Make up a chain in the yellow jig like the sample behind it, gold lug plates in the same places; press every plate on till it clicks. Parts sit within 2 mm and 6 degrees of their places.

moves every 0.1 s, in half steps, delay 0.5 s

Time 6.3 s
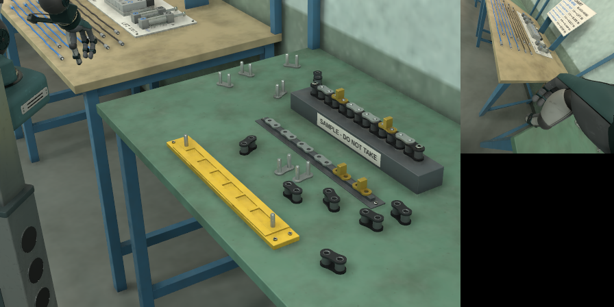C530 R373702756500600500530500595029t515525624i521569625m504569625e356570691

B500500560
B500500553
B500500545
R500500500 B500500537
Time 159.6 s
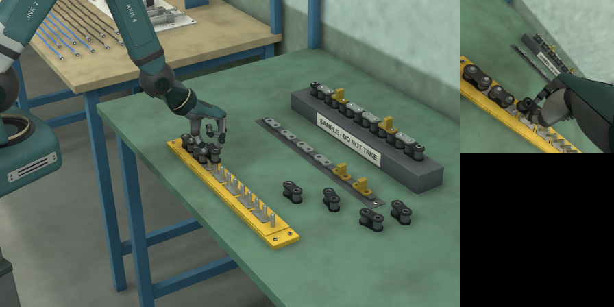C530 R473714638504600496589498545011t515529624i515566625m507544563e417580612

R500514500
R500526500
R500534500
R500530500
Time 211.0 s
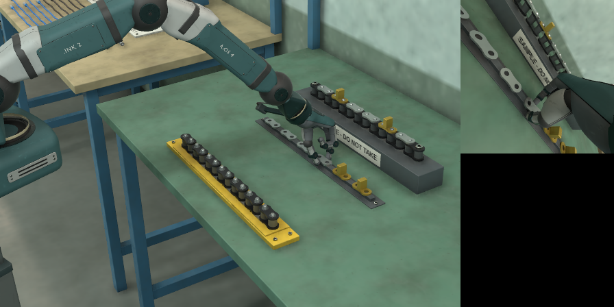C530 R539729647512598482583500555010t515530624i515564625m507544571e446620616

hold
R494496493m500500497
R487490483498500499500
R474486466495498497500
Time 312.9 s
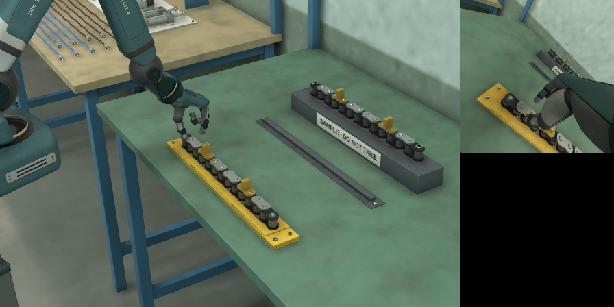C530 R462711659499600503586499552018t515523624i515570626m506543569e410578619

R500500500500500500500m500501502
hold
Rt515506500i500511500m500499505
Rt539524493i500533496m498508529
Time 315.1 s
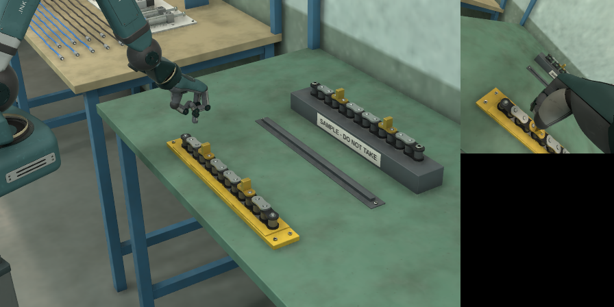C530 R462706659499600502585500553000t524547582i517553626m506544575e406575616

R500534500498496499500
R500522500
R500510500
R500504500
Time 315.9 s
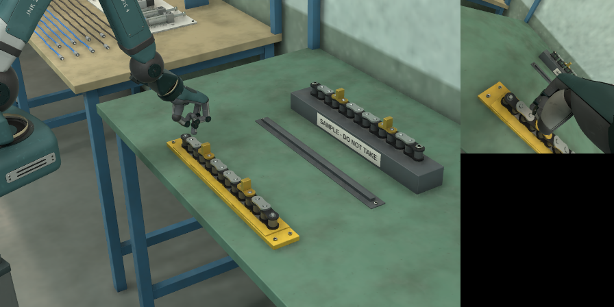C530 R462714659500600500583500556000t521544580i517548625m506543574e412580620

R499528498
R498532499
R497526497
R495522497
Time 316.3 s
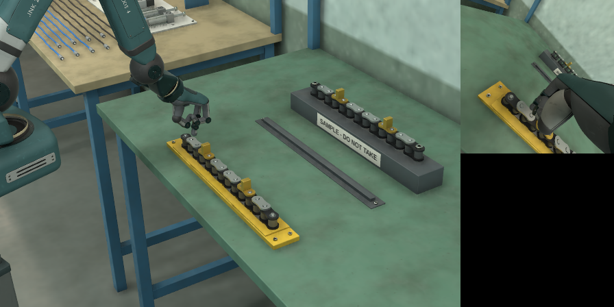C530 R462715659500600500583500556000t521544580i517548625m506543574e412581621

R493526498
hold
R493522496i499503501
R495512497
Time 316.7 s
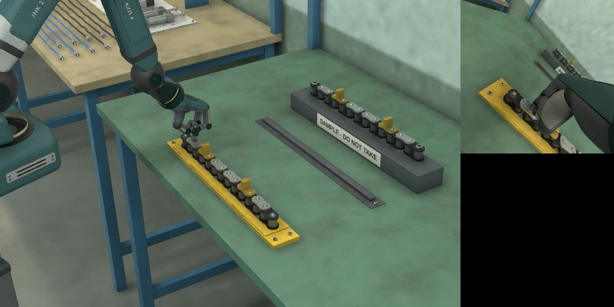C530 R462719659500600501583499556000t521544580i518546624m506543574e415584623

R498496499i499504501
R499478498
R501458498
R507452486500504500500i500502501
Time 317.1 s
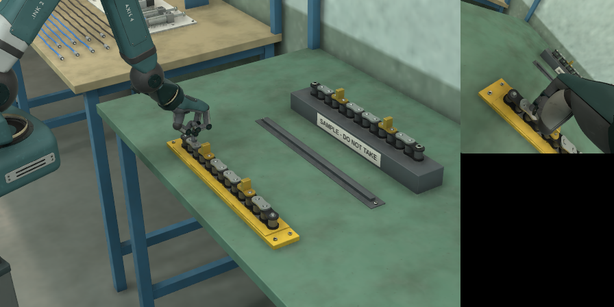C530 R462719659501600501583498556000t521544580i518545624m506543574e416584623

R517462471500508500500i500502501
R529480453500514500500i500501500
R536494441500516500500
R530508444500514500500
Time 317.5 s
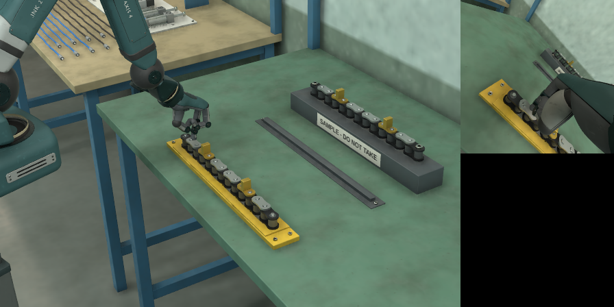C530 R462717659500600500583500556000t521544580i517547624m506543574e414583622

R520518459500510500500
R510524477500506500500i500502501
R503524489
R498520494
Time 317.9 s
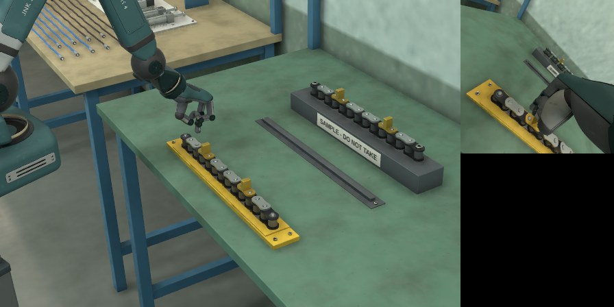C530 R466710652500600500587500550000t521544580i518547624m506543574e410578616

R497524495i499503501
R497524495i499504501
R497520495
R497510495
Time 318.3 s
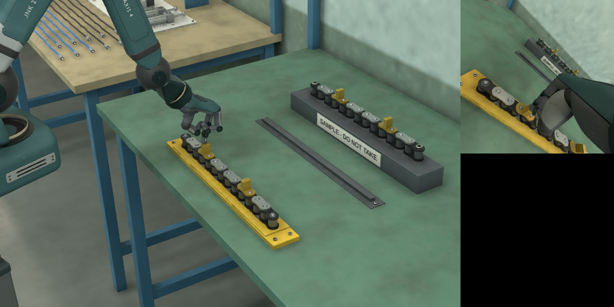C530 R469713645500600501590499544000t521544580i518544623m506543574e414579614

R500496494i499505502
R508486485498502501500
R515480473500506500500i499505502
R525484454500512500500i500502501
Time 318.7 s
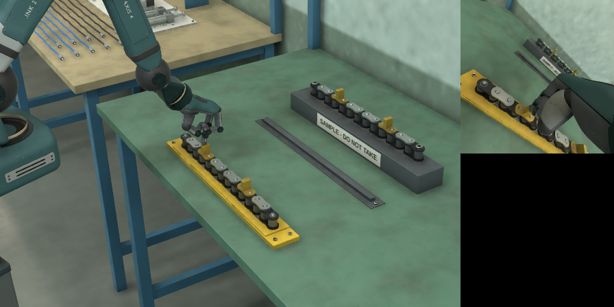C530 R469714645501600501590499543000t521544580i518543623m506543574e415580614

R534494441500516500500i500501500
R532510444500516500500i500499500
R525522456500512500500
R514534475
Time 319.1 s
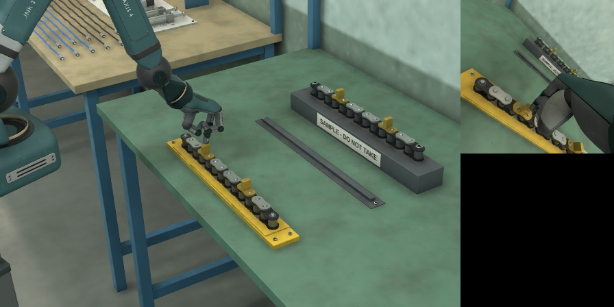C530 R471711642500600500591500542000t521544580i517548625m506543574e413578612

R505544488
R499540496
R497530497500500500500
R495522497
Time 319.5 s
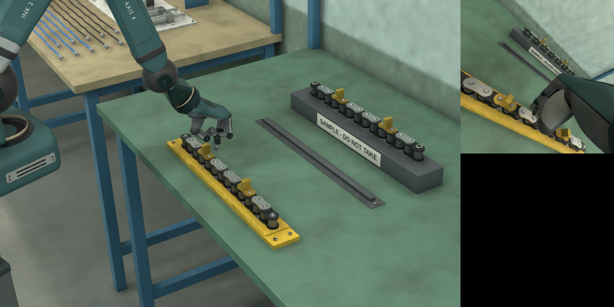C530 R476712633500600500594500533000t521544580i517548625m506543574e415578608

R493524496
R495524497
hold
R495510497
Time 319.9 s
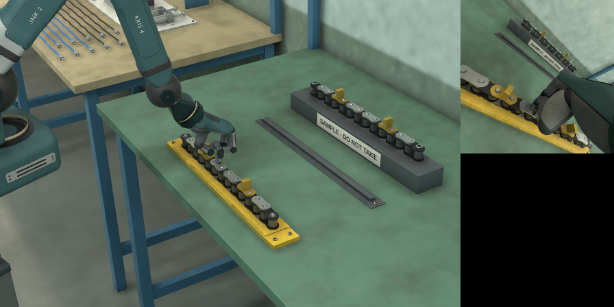C530 R477719631501600500595499531000t521544580i517546624m506543574e422583609

R497498497i499504501
R505486486499502502500
R513478472500508500500
R526480451500514500500
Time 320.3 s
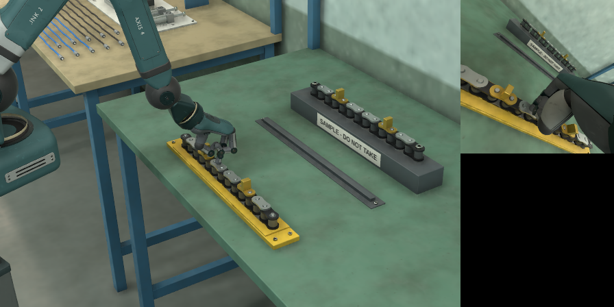C530 R478719631502600501595498531000t521544580i518545623m506543574e423584609

R533494439500516500500
R532508444500514500500i500499500
R524518458500510500500
R510524477
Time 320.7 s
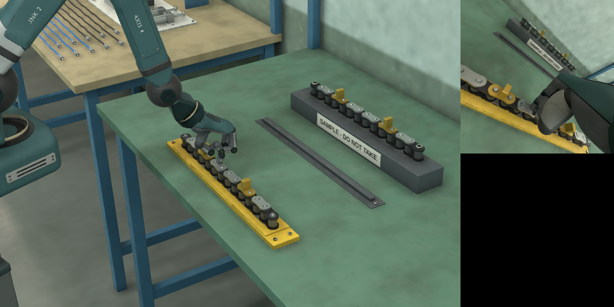C530 R478718629500600500595500530000t521544580i517548624m506543574e422583608

R501524489
R497522495
R493524496499500502500
hold
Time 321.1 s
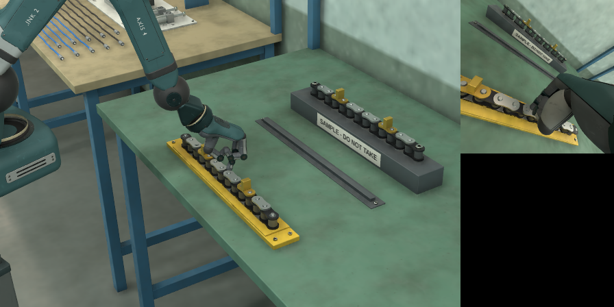C530 R484717619500600500598500520000t521544580i517548625m506543574e423583603

hold
R495510495i499503501
R497496495i499504501
R499476496
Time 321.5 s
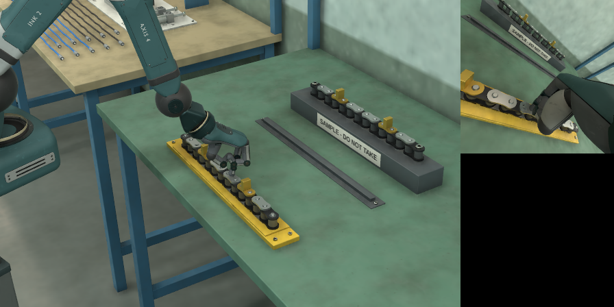C530 R485719617502600501598498518000t521544580i518545624m506543574e426585602

R501456496i500503501
R507452486500504500500i500499500
R512464476500506500500
R511482480i500498500
R506492492500502500500
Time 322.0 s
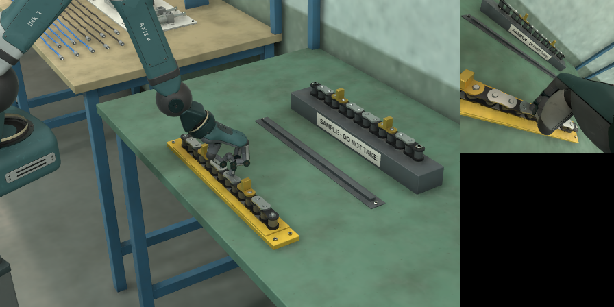C530 R485719617500600500598500518000t521544580i517547624m506543574e425585602

hold
hold
R517502471500506500500
R530504444500514500500
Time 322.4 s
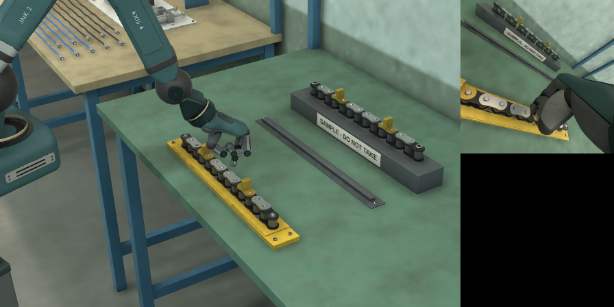C530 R486711614500600500599500516000t521544580i517548625m506543574e419579600

R530510444500514500500
R520518459500510500500
R509524479
R500524492
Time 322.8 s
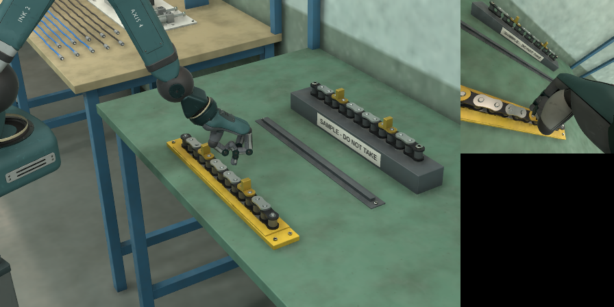C530 R487710614500600500599500515000t521544580i517546624m506543574e418579599

R497520497
R495522497i500502501
R495524497
R495520497
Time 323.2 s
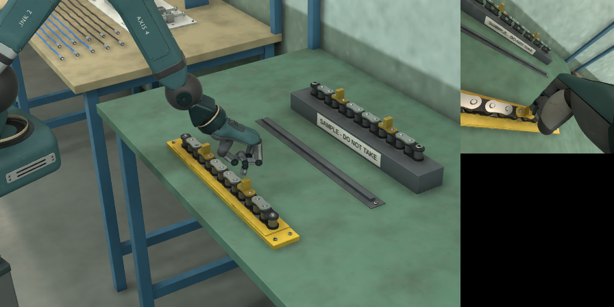C530 R492712604500600500600500506000t521544580i517546624m506543574e423582595

R495508497i499505502
R497496497i499506502
R505486486499502502500i498506502
R515480473500506500500
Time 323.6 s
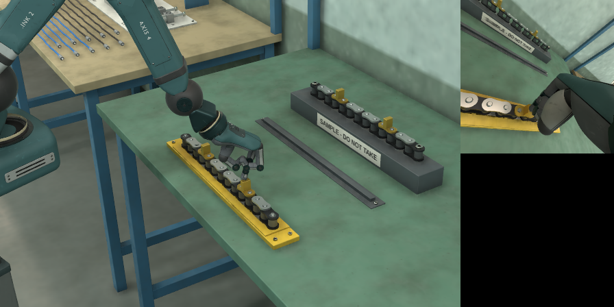C530 R493713603501600500600499506000t521544580i518544623m506543574e424583595

R525484454500510500500i500501500
R532494442500512500500
R532508444500512500500i500499500
R523522456500510500500i500498500
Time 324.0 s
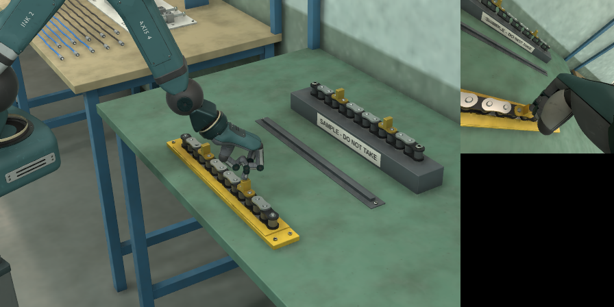C530 R492713603500600500600500506000t521544580i518547624m506543574e423582594

R512536476
R503544489i500499500
R499540496
R496530499
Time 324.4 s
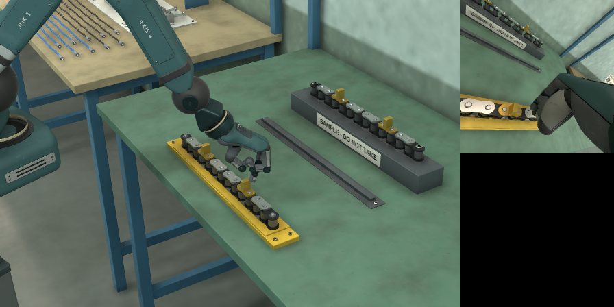C530 R497710595500600500600500500000t521544580i517548625m506543574e423582591

R496520499
R492524500
hold
hold
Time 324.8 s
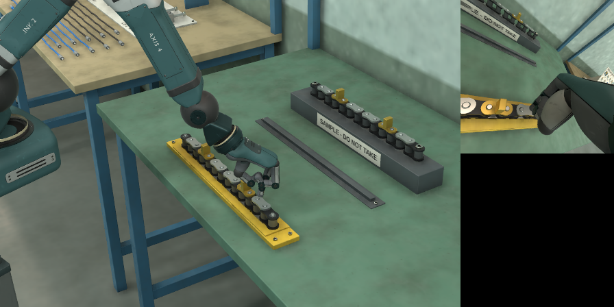C530 R500717589500600500600500495000t521544580i517546624m506543574e429587589

R494510500i499503501
R496500501i499504501
R500498500
R500498500
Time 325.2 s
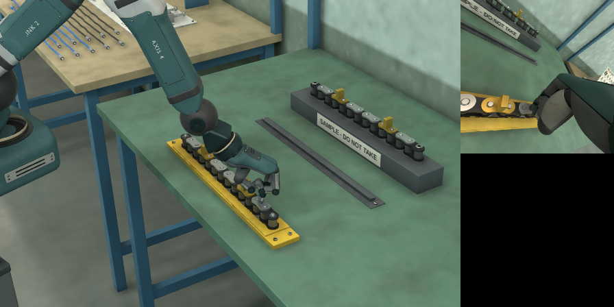C530 R501719589502600500600498495000t521544580i518545624m506543574e431589589

Ri500502501
Ri500501501
R500496500i500498499
R499480502498498501500i500499500
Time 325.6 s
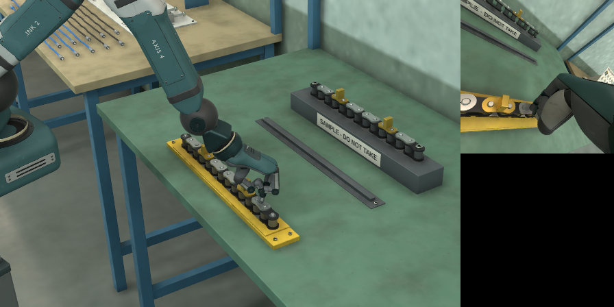C530 R500719589500600500600500495000t521544580i517547624m506543574e430588589

R494464508496494499500
R486460518492484500500i500499500
R481462530487476499500i500499500
R477468537483470498500
R476472542483466498500
